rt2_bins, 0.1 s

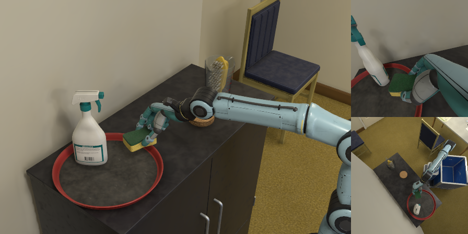R 559 545 91, -14 60 -79, 97 24 0, 30, tips 18 22 148, 17 88 150, 8 51 85, -12 49 75, -25 47 68. Camera -575 611 986, 80 -12 -59, -13 -99 2

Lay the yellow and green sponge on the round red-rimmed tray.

0 112 136 126 128 128 123 222 128 128 128 128 128 128 128 128 128 128 128 128 128 128 128
